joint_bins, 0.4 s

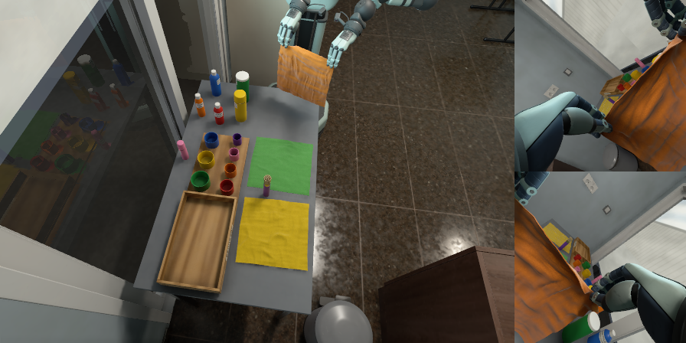R joints 150 -8 53 117 69 3 43, 494 -58 266, 32 -12 -94, 88 -33 35, 0, tips 13 37 103, 17 49 106, 3 47 104, -11 42 102. L joints 100 49 100 112 56 21 -58, 564 113 263, 30 -17 -94, -84 41 -34, 0, tips 12 -34 106, 16 -44 106, 2 -43 108, -10 -38 103. Torso joints 726. Base. Camera 1468 11 971, -49 -9 -87, -20 98 1

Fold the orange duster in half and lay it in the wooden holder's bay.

128 128 128 128 128 128 128 0 128 128 128 128 128 128 128 128 128 128 128 128 128 128 128 128 128 128 128 2 128 128 128 128 128 128 128 128 128 128 128 128 128 161 186 121
